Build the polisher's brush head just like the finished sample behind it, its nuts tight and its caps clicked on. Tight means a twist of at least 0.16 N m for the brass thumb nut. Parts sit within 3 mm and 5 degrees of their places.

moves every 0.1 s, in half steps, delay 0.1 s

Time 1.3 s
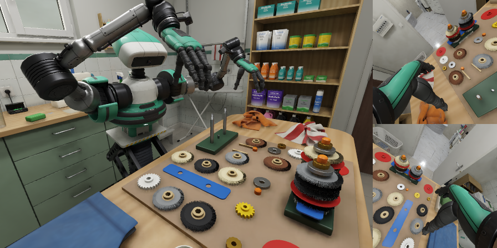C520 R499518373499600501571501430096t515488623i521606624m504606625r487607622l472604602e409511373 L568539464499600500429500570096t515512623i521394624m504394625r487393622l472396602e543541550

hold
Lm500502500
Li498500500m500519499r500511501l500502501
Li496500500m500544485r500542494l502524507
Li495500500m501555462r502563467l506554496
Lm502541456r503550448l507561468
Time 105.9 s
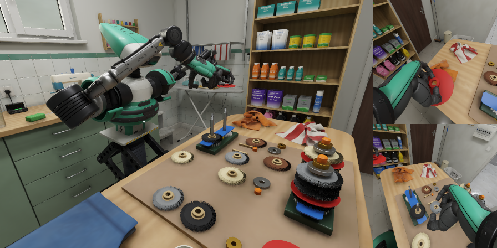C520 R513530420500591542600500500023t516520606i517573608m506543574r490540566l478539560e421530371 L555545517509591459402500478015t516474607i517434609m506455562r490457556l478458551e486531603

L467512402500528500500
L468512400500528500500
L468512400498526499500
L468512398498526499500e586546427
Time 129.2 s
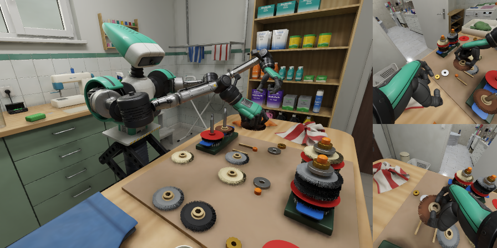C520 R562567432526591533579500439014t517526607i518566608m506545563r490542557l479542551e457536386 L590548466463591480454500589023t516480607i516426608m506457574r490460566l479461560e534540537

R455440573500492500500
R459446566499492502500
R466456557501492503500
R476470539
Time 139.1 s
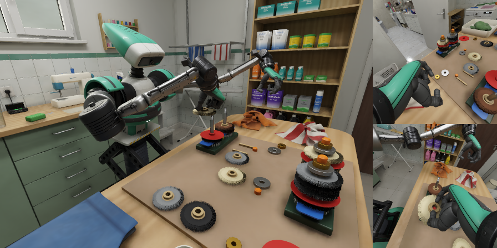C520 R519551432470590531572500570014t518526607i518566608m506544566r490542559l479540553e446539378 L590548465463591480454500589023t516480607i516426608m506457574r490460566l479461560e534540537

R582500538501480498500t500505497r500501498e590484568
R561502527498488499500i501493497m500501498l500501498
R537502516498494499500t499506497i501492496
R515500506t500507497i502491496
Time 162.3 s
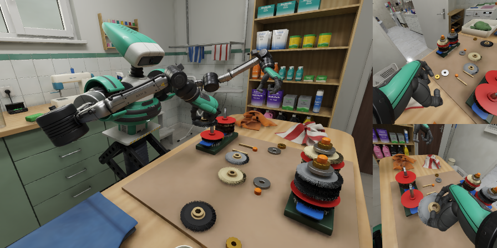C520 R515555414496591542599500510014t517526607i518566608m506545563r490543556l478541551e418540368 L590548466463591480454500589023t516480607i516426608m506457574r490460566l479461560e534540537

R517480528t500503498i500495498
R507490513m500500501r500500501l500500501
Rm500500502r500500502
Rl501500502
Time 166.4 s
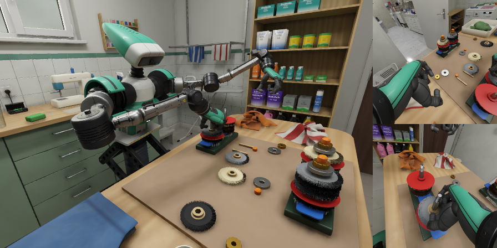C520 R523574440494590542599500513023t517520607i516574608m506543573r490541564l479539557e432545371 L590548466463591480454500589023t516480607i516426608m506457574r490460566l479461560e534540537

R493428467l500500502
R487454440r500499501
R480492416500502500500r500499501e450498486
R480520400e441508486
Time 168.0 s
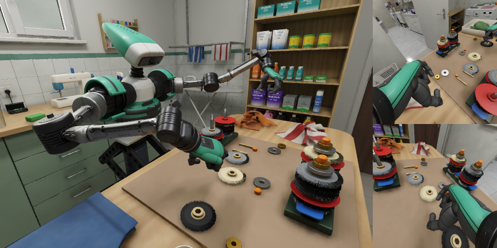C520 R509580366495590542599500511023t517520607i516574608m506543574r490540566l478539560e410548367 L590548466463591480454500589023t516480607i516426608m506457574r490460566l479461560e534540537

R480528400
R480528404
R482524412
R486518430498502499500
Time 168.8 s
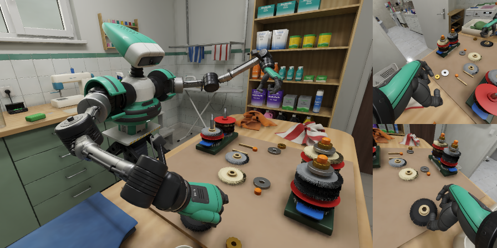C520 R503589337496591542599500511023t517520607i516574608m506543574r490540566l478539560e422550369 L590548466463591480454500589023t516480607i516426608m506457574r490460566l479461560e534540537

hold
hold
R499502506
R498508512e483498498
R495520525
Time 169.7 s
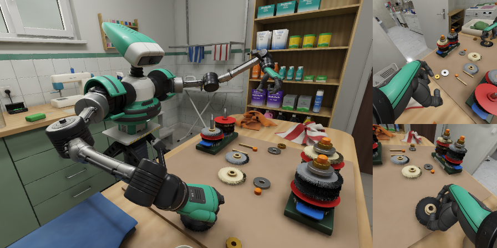C520 R502594343496591542599500511023t517520607i516574608m506543574r490540566l478539560e415552368 L590548466463591480454500589023t516480607i516426608m506457574r490460566l479461560e534540537

R499520506500498500500t500503499i500497500
Rt501506499i501495500
R500502500500500500500
R498500499500502500500t500503500i500495500
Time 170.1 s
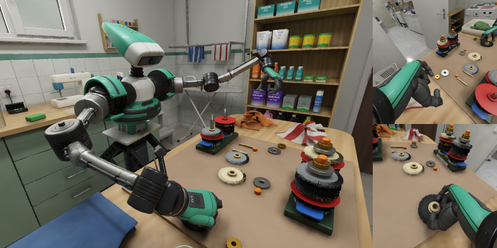C520 R502599344495591542599500511018t517524606i517570608m506543574r490540566l478539560e414553368 L590548466463591480454500589023t516480607i516426608m506457574r490460566l479461560e534540537

Ri500495500
Rt500501500i500499500
Rt500498500i500499500
Rt500502499i501497498m500500499r500500499l501501499
Rt500505498i501493497m500500497r500500497l501500497
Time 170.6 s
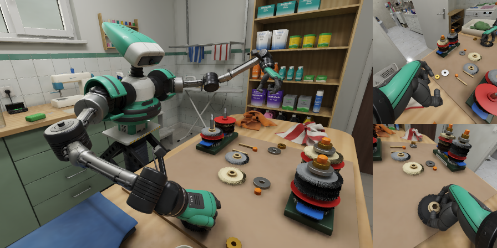C520 R502599344495591542599500511015t517525606i517567608m506543574r490540566l478539560e413553368 L590548466463591480454500589023t516480607i516426608m506457574r490460566l479461560e534540537

R500496500t500506498i501493497l501500497
R500486500t500506498i501492498m500500497r500500497l501500497
R501472503t500507498m500500497r500500497l501500497
R502454513t500505498i501494498m500500497
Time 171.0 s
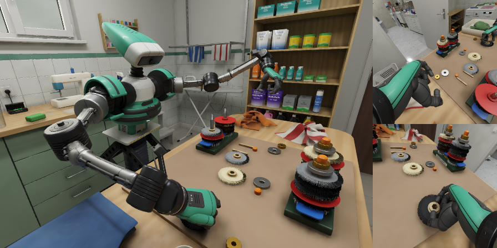C520 R502597344496591542599500510014t517526607i517566608m506543570r490540562l479539556e413552368 L590548465463591480454500589023t516480607i516426608m506457574r490460566l479461560e534540537

R508442527t500503498i501496498m500500497r500500497l500500498
R515444552m500500497l500501498
R521448573m500500497r500501498
R526452590502498501500i501494498m500501498l500501499e483482498
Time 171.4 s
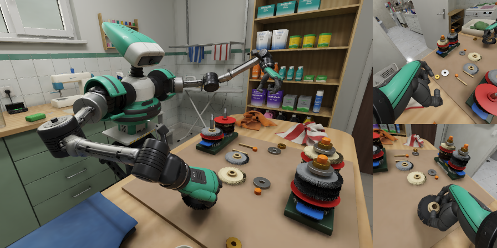C520 R505585354495591542599500511013t517527606i518567608m507544566r490540559l479540553e409550367 L590548466463591480454500589023t516480607i516426608m506457574r490460566l479461560e534540537

R529450596t500503498m500501498r500501499l500501499
R529448601500498500500t500504498i501493497m500501498r500501498l500501499
R527448600t500505498i501492497l500501499
R528448598t500506498i501491496r499501498l500501499
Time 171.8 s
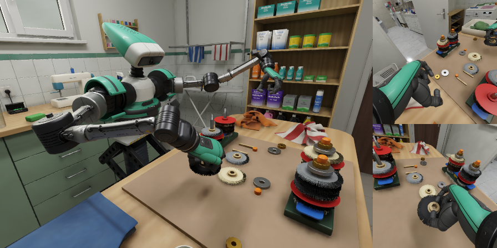C520 R511575375495591541599501512014t517527606i517566608m506545564r490541557l479541552e409547367 L590548466463591480454500589023t516480607i516426608m506457574r490460566l479461560e534540537

R530448599m500500499r499501499
R529448601e530484500
R529448601501498498500r500502499e531480501
R530448599t500506497i501492496
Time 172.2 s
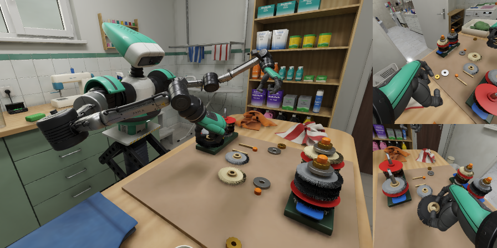C520 R517564396495591542599500512014t517526607i517566608m507545563r490542556l478542551e414543367 L590548466463591480454500589023t516480607i516426608m506457574r490460566l479461560e534540537

R528450598502498501500t500505498i501493497
R525454591t500502498i501496498
R523458583m500500501r500499501
R517468560m500500502l500499501
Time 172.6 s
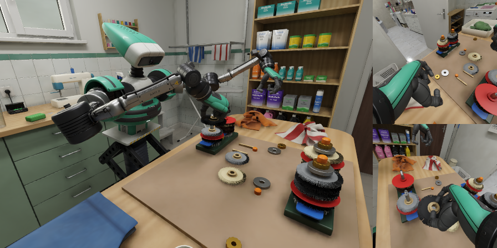C520 R521556413493591542599501513014t517526607i517566608m507545563r490543556l478542551e422541368 L590548466463591480454500589023t516480607i516426608m506457574r490460566l479461560e534540537

R511478538r500499502
R505488516
R500496504501498498500
hold
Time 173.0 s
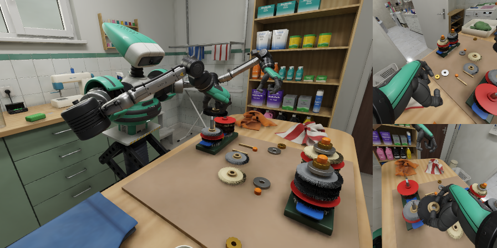C520 R524552421494591542599500514014t517527606i518567608m507545565r490542558l478541552e428539370 L590548466463591480454500589023t516480607i516426608m506457574r490460566l479461560e534540537

hold
R500500509
R499502522498502499500
R500506541499502497500e504492502
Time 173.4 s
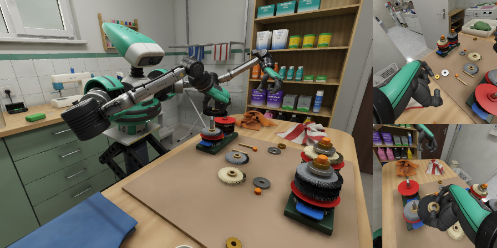C520 R523552423494591542599500514014t517527606i518567608m507545565r490542558l478541552e428539370 L590548465463591480454500589023t516480607i516426608m506457574r490460566l479461560e534540537

R499506556500502496500
R498508565500502496500
R499512568500504496500
R501514553
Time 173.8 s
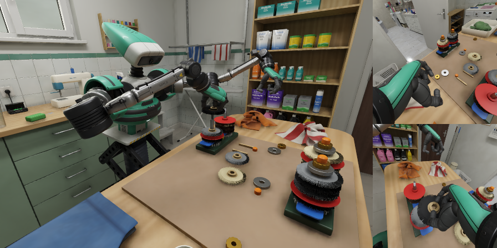C520 R523554435498591542599497512014t517527606i518567608m507545565r490542558l478541552e431538371 L590548466463591480454500589023t516480607i516426608m506457574r490460566l479461560e534540537

R499516534499502497500
R498522515
R499526506501500498500
R500528500
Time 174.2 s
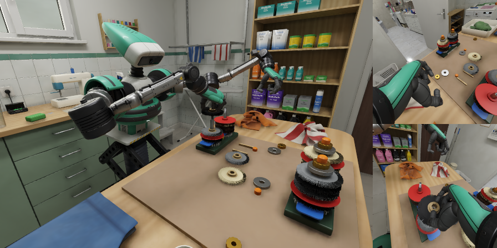C520 R523559440499591542599496511014t517527606i518567608m506545565r490542558l478541552e432540371 L590548466463591480454500589023t516480607i516426608m506457574r490460566l479461560e534540537

R498530499
R500530500
R500528500
R500532500
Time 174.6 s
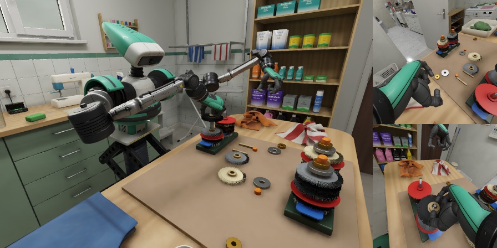C520 R523565440499591542599496511014t517527606i518567608m507545565r490542558l478541552e431543371 L590548466463591480454500589023t516480607i516426608m506457574r490460566l479461560e534540537

R500538500e494508499
R500538500
R500532500
R500528500
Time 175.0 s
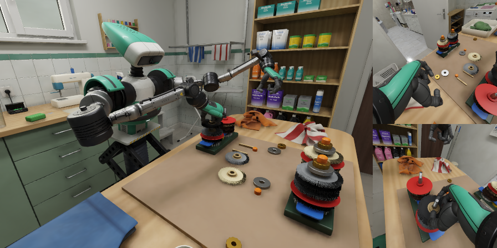C520 R523573440499591542599496511014t518526606i518566608m507545565r490542558l478541552e429545370 L590548466463591480454500589023t516480607i516426608m506457574r490460566l479461560e534540537

R500518500500498500500t500501499
R498508499t500501500i500499500
R500502500500500500500t500499500i500501500
R500500500500502500500t500498500i500502500
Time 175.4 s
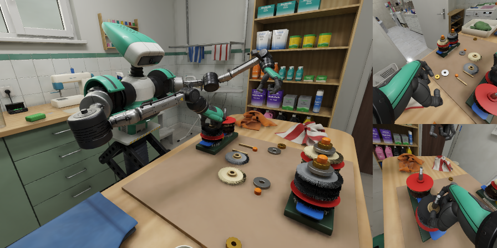C520 R523575440499591542599496512014t518526607i517567608m507545565r490542558l478541552e429546370 L590548466463591480454500589023t516480607i516426608m506457574r490460566l479461560e534540537

Rt500497500i500503500
Rt499496500i499505500m500500502r500499502l500500501
Rt499496500i499505500m500499505r500499505l501499504
Rm500499507l500499503
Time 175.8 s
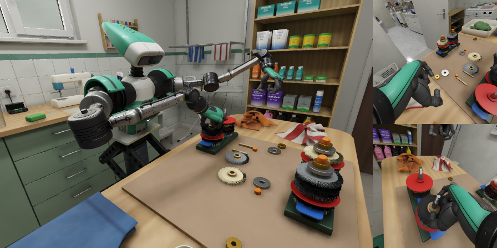C520 R523575440499591542599496511021t517522606i517572608m507544567r490541560l478540554e429546370 L590548466463591480454500589023t516480607i516426608m506457574r490460566l479461560e534540537

R500496500i500502499r500499504
R499488502m500500504r500499503l500500502
R499474502m500500503r500500502
R500450500r500500502
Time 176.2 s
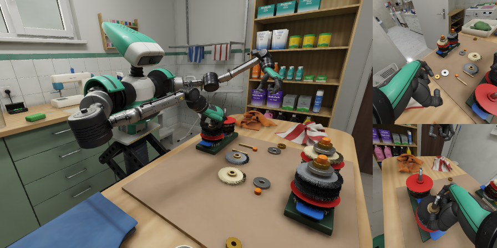C520 R523573440499591542599496511023t517521606i517574607m506544573r490540565l478540557e429545370 L590548466463591480454500589023t516480607i516426608m506457574r490460566l479461560e534540537

R503432495l501500502
R518436471499502502500
R535454444
R548484426501504503500l500499501e516492504
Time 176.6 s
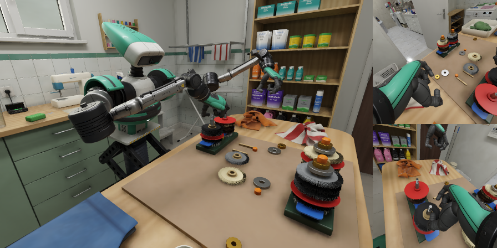C520 R527561434499591542599496510023t517521606i517574607m506544574r490540566l479540559e432541371 L590548466463591480454500589023t516480607i516426608m506457574r490460566l479461560e534540537

R553512420501504503500e518502505
R551542425499506502500e513514505
R543562435499506502500
R535578444499506502500
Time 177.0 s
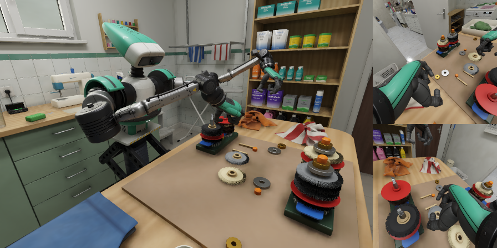C520 R538568419498591542600499507023t517521607i517574607m506544574r490540566l478539559e435543372 L591548465463591480454500589023t516480607i516426608m506457574r490460566l479461560e534540537

R533582449499506502500
R531578453499506502500
R527568460
R518548471500504500500
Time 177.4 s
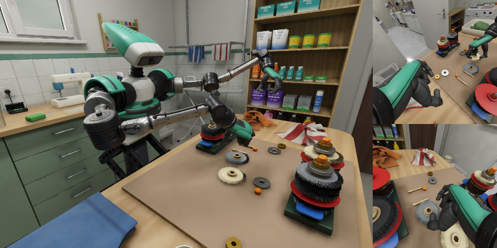C520 R545584409498591542600500503023t517521607i517574607m506544574r490540566l478539559e438550374 L591548465463591480454500589023t516480607i516426608m506457574r490460566l479461560e534540537

R511528483
R504512493
hold
hold
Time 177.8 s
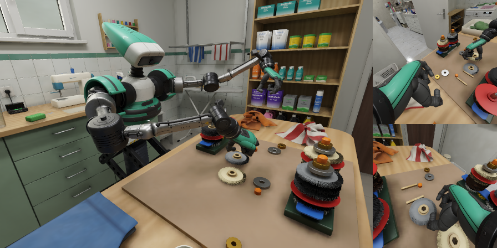C520 R546588406499591543600500502023t517521607i517574607m506544574r490540566l478539559e439552375 L590548466463591480454500589023t516480607i516426608m506457574r490460566l479461560e534540537

hold
R499504506
R498510515
R497522526e498500499
R498530533
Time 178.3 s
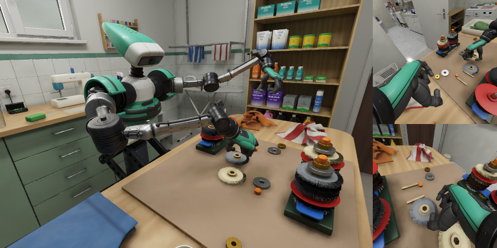C520 R546590408499591542600500502023t517521607i517574607m506544574r490540566l478539559e439552375 L590548466463591480454500589023t516480607i516426608m506457574r490460566l479461560e534540537

R497536530
R498536524
R498530512
R499520506t500503500i500498500
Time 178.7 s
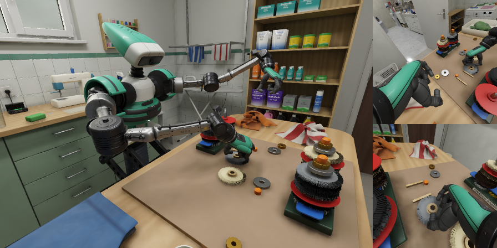C520 R545597414499591542600500502023t517521607i517574607m506544574r490540566l478539559e439555375 L590548466463591480454500589023t516480607i516426608m506457574r490460566l479461560e534540537

R499510502t500505500i500495500
hold
Ri501495501
Rt501502500i501495501
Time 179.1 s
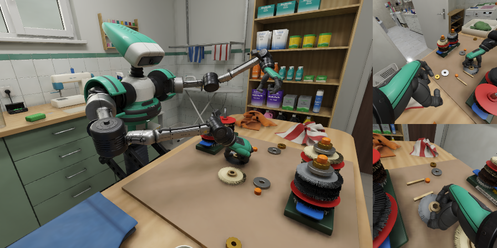C520 R545599415499591542600500502016t517525607i517569607m506544574r490540566l478539559e439555375 L590548466463591480454500589023t516480607i516426608m506457574r490460566l479461560e534540537

R500500500i501495500
Rt500499500i500499500
Rt500501499i500497498m500500499
Rt500504498i501495497m500500497r500500497l501501498
R497498501t500507497i501493496
R500486500i501493497m500500497r500500497l501501497
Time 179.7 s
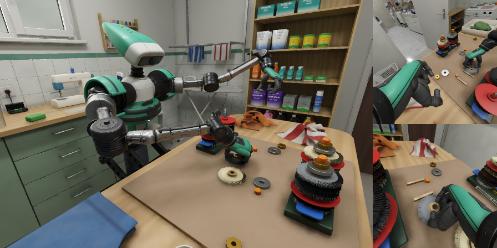C520 R545599415499591542600500502014t517526606i518566608m507544572r490540564l479539558e439555375 L590548466463591480454500589023t516480607i516426608m506457574r490460566l479461560e534540537

R500470500t500508498i501491497m500500497r500500497
R499452502t500505498i501493498m500500497r500500497l500500498
R495438504t500503499i501495499m500500497r500500497l500500498
R495422509500488500500t500503498m500500497r500500497l500500498
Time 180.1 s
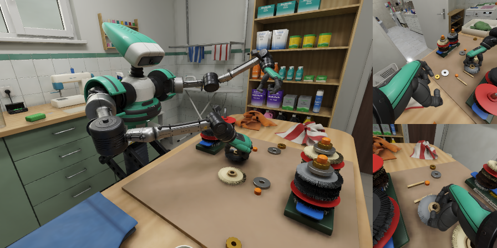C520 R545592415499591542600500502014t517526607i517566608m507544569r490540561l479540555e439552375 L591548466463591480454500589023t516480607i516426608m506457574r490460566l479461560e534540537

R492414514500476500500m500500497r500501498l500501498e516470504
R490404518500468500500i501495498m500501498e523464508
R488394521499466502500t500504498i501494497m500501498r500501499l500501499e532458513
R487392523499466502500r499501498l500501498e536458518
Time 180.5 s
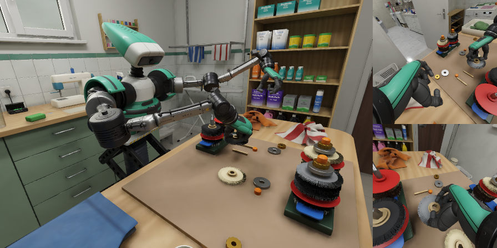C520 R544576417493591542599500516014t517526607i518566609m507544565r490541559l479541553e441547375 L590548466463591480454500589023t516480607i516426608m506457574r490460566l479461560e534540537

R486396525500466500500m500500498e532460520
R478418531500468500500t500505498i501493497
R472444537500474500500r500501499
R475470537502482501500t500504498
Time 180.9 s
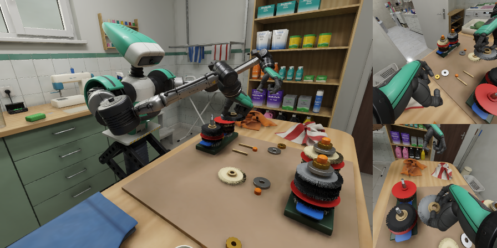C520 R540556422484591538592500539014t517526607i518566608m507545563r490542557l478542551e448539379 L591548466463591480454500589023t516480607i516426608m506457574r490460566l479461560e534540537

R482488529502488501500i501494498r500501499
R489498517t500503498i501495498r500501500
R494500506500498500500m500500501r500500501l500499501
hold
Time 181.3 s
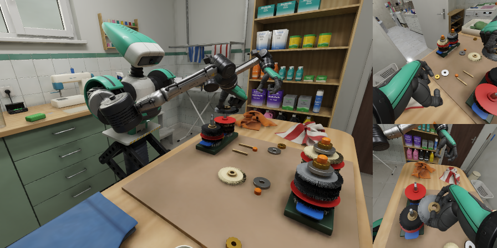C520 R536552428480591537588500548014t517526607i518566608m507545563r490543556l478542551e449538380 L591548466463591480454500589023t516480607i516426608m506457574r490460566l479461560e534540537

Ri500495498m500500502
hold
R494502506
R485504515
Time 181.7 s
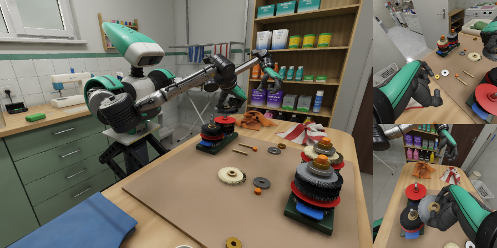C520 R535552429480591537588500548014t517526607i517566608m507545565r490542557l478541552e448539379 L591548466463591480454500589023t516480607i516426608m506457574r490460566l479461560e534540537

R470506529
R459508541
R455508544
R457510540t499503498i501494497l501500500e474502485
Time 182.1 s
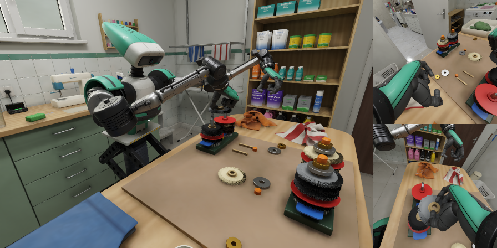C520 R528554436480591537588500548014t517526607i517566608m507545565r490542557l478541552e444541376 L590548466463591480454500589023t516480607i516426608m506457574r490460566l479461560e534540537

R471514527t499504498i501493497m500500499
R485518515t499505498m500500498r500501499l500501499
R494522506t499503498i501495498
R497522501m499500500
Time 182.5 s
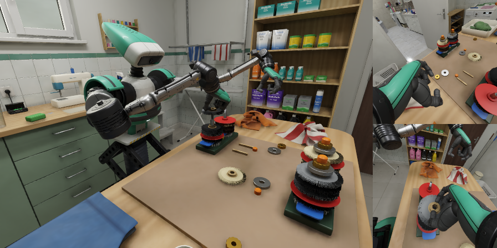C520 R523558440480591537588500548014t517526607i517566608m507545563r490543557l478542551e441542375 L590548466463591480454500589023t516480607i516426608m506457574r490460566l479461560e534540537

R500522500m500500501r500499501l501499501
R500522500
R500522500
R500524500
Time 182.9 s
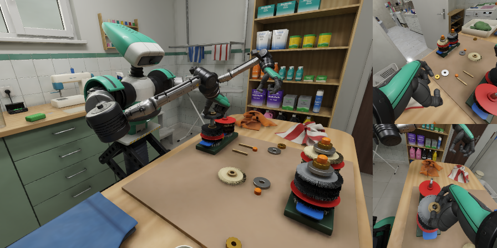C520 R523562440480591537588500548014t517526607i517566608m506545564r490542557l479541552e440544375 L590548466463591480454500589023t516480607i516426608m506457574r490460566l479461560e534540537

R500524500
R500522500
R498522499
R498522499
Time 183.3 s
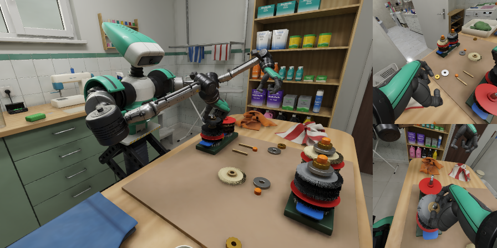C520 R523567440480591537588500548014t517526607i517566608m507545564r490542558l479541552e439546374 L590548466463591480454500589023t516480607i516426608m506457574r490460566l479461560e534540537

R500520500500498500500
R500518500t500502499i501496498m500500501
Rt500501500i500499500m500500501
Rt500499500i500501500m500500499
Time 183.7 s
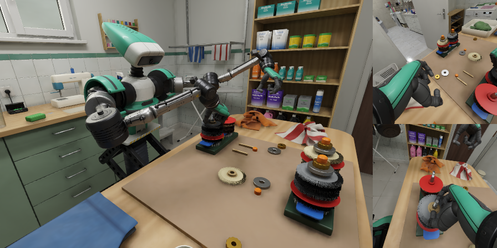C520 R523571440479591537587500549014t517526607i518566608m507545565r490542558l479541552e439548374 L590548466463591480454500589023t516480607i516426608m506457574r490460566l479461560e534540537

Rt500498500i500502500m500500499
R500502500t500497500i500503500
Rt499497500i499503500
Rt499495500i499506500m500499504r500500502l500500502
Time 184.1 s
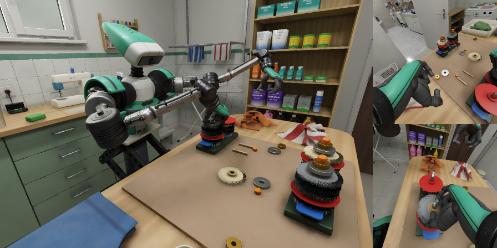C520 R523571440479591537587500549019t517523607i517569608m507545564r490542558l479541552e439548374 L590548466463591480454500589023t516480607i516426608m506457574r490460566l479461560e534540537

Rt500497500m500500506r500499504l501498503
Rm500499507r500499503l500499505
R500494500i500500499m500500506l500499504
R500484500r500500502l500500503
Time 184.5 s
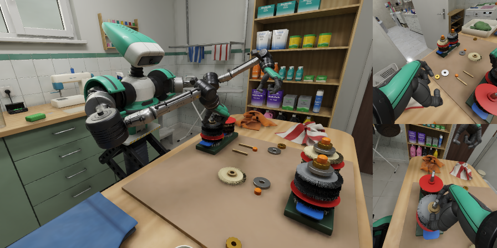C520 R523571440479591537587500549023t516520607i517574608m507544571r490541561l479539556e439548374 L590548466463591480454500589023t516480607i516426608m506457574r490460566l479461560e534540537

R500470496
R502452488500502500500r500500502l501500502e503474499
R506454469500504500500m500500501r500500502
R512488438500506500500r500500502l500500501
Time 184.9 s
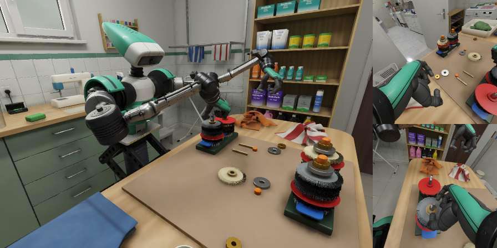C520 R524563437480591537588500548023t517520607i517573607m507544574r490541564l479539559e439544374 L590548466463591480454500589023t516480607i516426608m506457574r490460566l479461560e534540537

R515524415500510500500r500500502
R517542407500510500500
R517544407500510500500r500499501
R517544407500510500500
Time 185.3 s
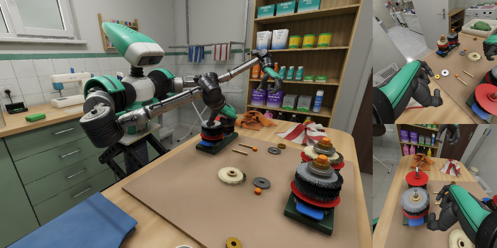C520 R528569421482591538591500542023t517520607i517573607m507544574r490541565l478539560e436546373 L590548465463591480454500589023t516480607i516426608m506457574r490460566l479461560e534540537

R517542407500510500500
R517542407500510500500e498506499
R517542407500510500500
R519542408498510499500
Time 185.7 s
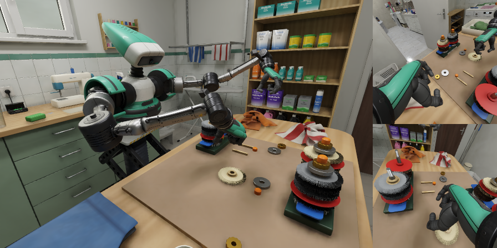C520 R532579398485590540594500535023t517520607i517573607m507544574r490540566l478539560e435550373 L590548466463591480454500589023t516480607i516426608m506457574r490460566l479461560e534540537

R516542413497510501500
R514536421497508501500
R513530434500506500500
R509522455500506500500
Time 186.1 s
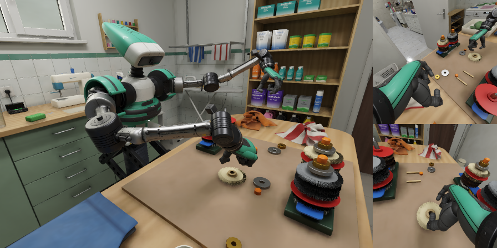C520 R536587381487590541596500529023t517520607i517573607m507544574r490540566l478539560e440552375 L590548466463591480454500589023t516480607i516426608m506457574r490460566l479461560e534540537

R505512475498504499500
R501504489
hold
hold
